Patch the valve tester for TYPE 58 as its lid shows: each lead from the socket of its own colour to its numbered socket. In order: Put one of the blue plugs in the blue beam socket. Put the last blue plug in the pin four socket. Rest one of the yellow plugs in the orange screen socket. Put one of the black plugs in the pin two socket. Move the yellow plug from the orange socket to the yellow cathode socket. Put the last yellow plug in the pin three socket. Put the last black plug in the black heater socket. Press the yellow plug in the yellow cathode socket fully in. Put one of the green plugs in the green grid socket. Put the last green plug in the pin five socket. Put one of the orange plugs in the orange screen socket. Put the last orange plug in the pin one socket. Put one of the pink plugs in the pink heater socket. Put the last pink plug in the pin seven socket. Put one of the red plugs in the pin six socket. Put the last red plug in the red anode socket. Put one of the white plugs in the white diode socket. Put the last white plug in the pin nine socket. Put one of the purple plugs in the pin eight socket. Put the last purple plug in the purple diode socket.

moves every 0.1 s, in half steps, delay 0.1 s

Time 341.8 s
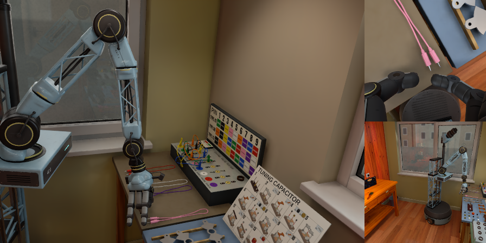C520 R481702538526596487479493403019t500477658i530624657m500520660r470623659e437524561

R507500498497498503500
R519502495495494509500
R535508493492486516500
R550512487487480525500
R558512486484476528500
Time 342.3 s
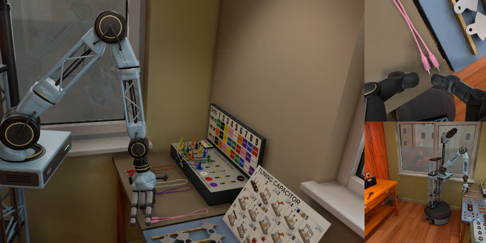C520 R485703537520597485484489402019t500477658i530624657m500520660r470623659e439526562

R558512486484476528500
R547518487488480524500
R529526493493488515500
R513528497
R503524500499498502500
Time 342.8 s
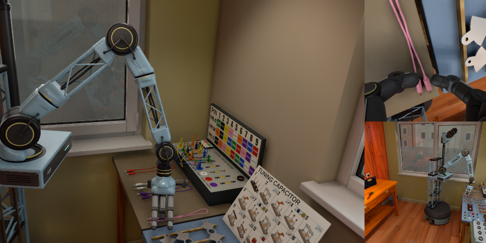C520 R497707533502597476506476403019t500477658i530624657m500520660r470623659e448537568

R499516504500500500500
R494510511
R491504521
R486502530
R484502538
